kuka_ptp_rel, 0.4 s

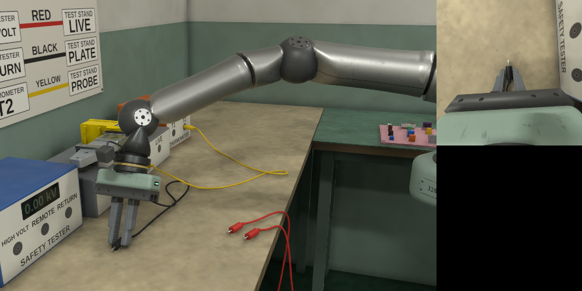R joints -130 -81 -119 55 -45 55 -51, 727 -250 17, 33 28 -90, 65 -76 0, 16. Torso joints 481. Base. Camera 976 500 439, -50 -81 -30, -85 52 0

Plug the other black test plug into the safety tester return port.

PTP_REL {A1 0.33, A2 1.52, A3 0.22, A4 0.89, A5 0.20, A6 0.31, A7 1.63}
GRIP(0.2)
